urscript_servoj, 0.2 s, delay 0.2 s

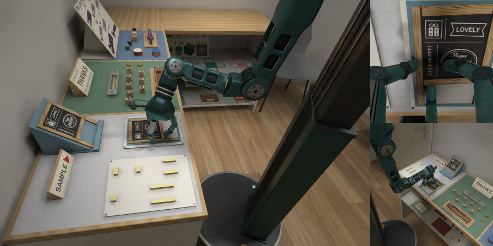R joints -17 3 101 39 -84 109, 405 176 878, 10 6 -99, -1 -100 -6, 47, tips 0 -32 152, 28 16 152, -28 16 152. Torso joints 778. Base. Camera 152 683 1456, 21 -70 -68, -94 -35 7
servoj([-0.2970, 0.0483, 1.7693, 0.6857, -1.4697, 1.8989])
rq_move(173)
set_thumb([0.000, -0.032, 0.152])
set_index([0.028, 0.016, 0.152])
set_middle([-0.028, 0.016, 0.152])
set_torso([0.778])
set_base([0.000, 0.000, 0.0000])

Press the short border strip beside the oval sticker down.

servoj([-0.3013, 0.0537, 1.7623, 0.6844, -1.4656, 1.9008])
rq_move(172)
set_base([0.000, 0.000, -0.0002])
